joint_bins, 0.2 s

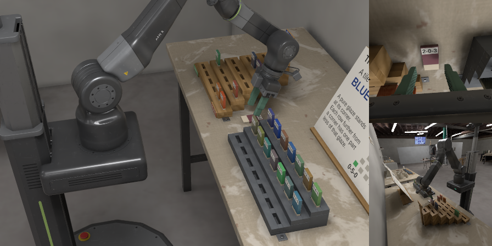R joints -13 56 73 5 71 11, 553 68 870, -36 -1 -93, 1 -100 0, 52. Torso joints 487. Base. Camera 88 -1206 1802, 14 79 -59, 98 -20 -3

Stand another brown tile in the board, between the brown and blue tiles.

131 146 95 131 169 126 120 128 128 128 128
